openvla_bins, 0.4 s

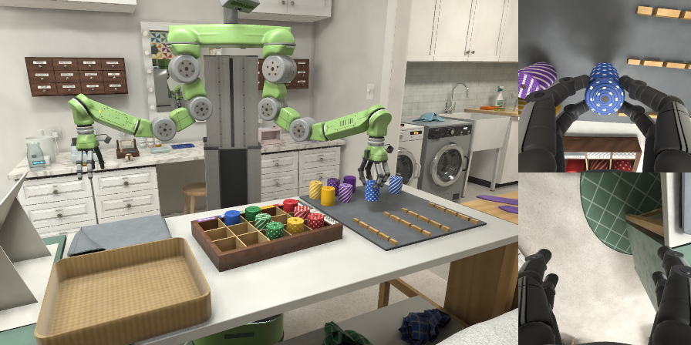R -662 -6 1368, 1 96 27, 12 27 -95, 126, tips 18 -74 147, 18 74 147, -18 74 147, -18 -74 147. L 440 40 1337, 2 96 27, 45 23 -86, 33, tips 19 25 146, 18 -25 146, -18 -26 146, -18 26 146. Base. Camera 535, -1 -96 -27

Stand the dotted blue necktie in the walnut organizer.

128 128 128 128 128 128 255 128 128 128 128 128 128 128 128 128 128 128 128 76 115 89 128 128 128 37 128 128 128 128 128 128 128 128 128 128 128 128 128 128 128
